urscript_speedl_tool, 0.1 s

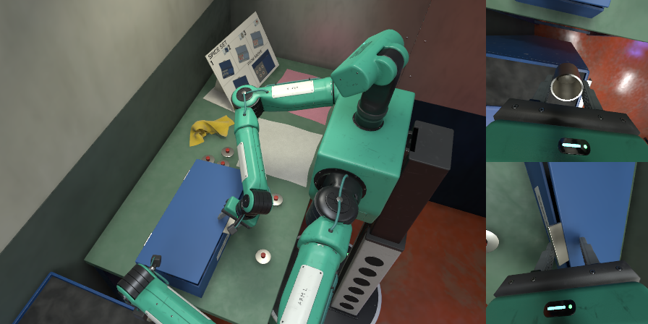R -59 1155 661, -46 86 19, -81 -50 31, 48. L -248 1086 335, 1 100 0, 93 -1 -37, 55. Base. Camera 2135, -1 78 62, 100 1 0

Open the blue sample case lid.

speedl(in_tool([0.001, 0.042, -0.059, 0.14, 0.02, 0.01]), a=5) # right
rq_move(153) # right
speedl(in_tool([0.000, 0.000, 0.000, 0.00, 0.00, 0.00]), a=5) # left
rq_move(144) # left
set_base([0.000, 0.000, 0.00])
